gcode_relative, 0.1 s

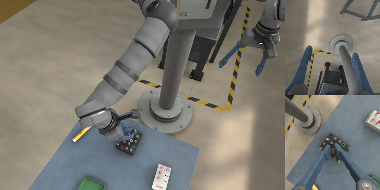R 598 -335 75, -10 32 -94, 95 30 0, 9. L 416 120 230, 0 0 -100, -37 -93 0, 124. Camera 860 -294 734, -56 4 -83, 7 100 0

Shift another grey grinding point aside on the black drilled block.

G4 P0
